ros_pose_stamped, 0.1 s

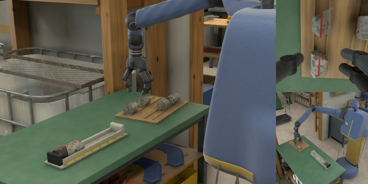R 934 -398 970, -1 1 -100, -98 -18 1, 67, tips 0 -46 177, 15 44 178, -15 44 178. Base. Camera -567 1261 1644, 64 -71 -29, -75 -66 -3
pose: {position: {x: 0.9342, y: -0.3982, z: 0.9703}, orientation: {x: 0.770, y: -0.638, z: -0.005, w: 0.001}}
gripper: {position: 0.0671}
thumb: {thumb_x: 0.0000, thumb_y: -0.0455, thumb_z: 0.1767}
index: {index_x: 0.0152, index_y: 0.0439, index_z: 0.1783}
middle: {middle_x: -0.0152, middle_y: 0.0442, middle_z: 0.1778}
base: {forward: 0.0000, left: 0.0000, turn_left: 0.000}

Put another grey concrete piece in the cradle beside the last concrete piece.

pose: {position: {x: 0.9457, y: -0.4400, z: 0.9629}, orientation: {x: 0.771, y: -0.637, z: -0.002, w: 0.003}}
gripper: {position: 0.0676}
thumb: {thumb_x: 0.0000, thumb_y: -0.0451, thumb_z: 0.1767}
index: {index_x: 0.0152, index_y: 0.0443, index_z: 0.1784}
middle: {middle_x: -0.0152, middle_y: 0.0443, middle_z: 0.1777}
base: {forward: 0.0000, left: -0.0001, turn_left: -0.001}
